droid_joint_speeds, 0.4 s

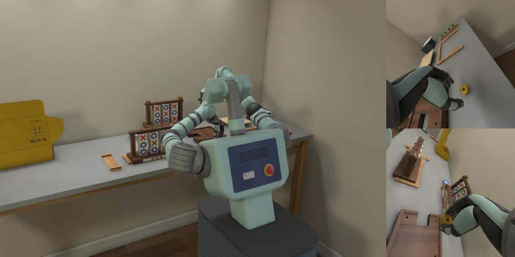R joints 104 45 -23 53 117 -119 13, 705 -196 1012, 0 1 -100, 58 81 0, 19, tips 12 21 104, 18 54 106, 3 53 105. L joints 103 10 -49 69 90 -88 35, 560 -197 863, 0 1 -100, -43 90 1, 40, tips 12 -13 105, 17 -66 105, 4 -66 106. Torso joints 92. Base. Camera -873 755 1526, 82 -46 -34, -48 -88 2

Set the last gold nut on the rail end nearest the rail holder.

[0.00, 0.00, 0.00, 0.00, 0.00, 0.00, 0.00, 0.94, 0.000, 0.000, 0.000, 0.000, 0.000, 0.000, 0.000, 0.000, 0.000, -0.06, -0.10, -0.01, -0.16, -0.05, 0.13, -0.27, 0.50, 0.000, 0.000, 0.000, 0.000, 0.000, 0.000, 0.000, 0.000, 0.000, 0.000, 0.000, 0.000, 0.000]
